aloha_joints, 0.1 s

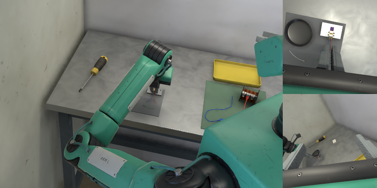R joints 73 114 -82 134 32 9 -104, 466 -424 253, 88 46 -10, 40 -85 -34, 110. L joints 59 8 -57 96 -130 99 24, 592 -74 63, 24 -24 -94, -70 -71 0, 6. Torso joints 587. Camera -201 601 961, 59 -46 -67, -55 -83 9
[1.031, 0.139, -1.002, 1.680, -2.271, 1.731, 0.423, 0.05, 1.276, 1.996, -1.437, 2.337, 0.566, 0.151, -1.819, 1.00, 0.587]

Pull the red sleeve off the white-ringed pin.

[1.029, 0.132, -1.016, 1.655, -2.273, 1.726, 0.417, 0.07, 1.276, 1.996, -1.436, 2.337, 0.566, 0.152, -1.819, 1.00, 0.587]
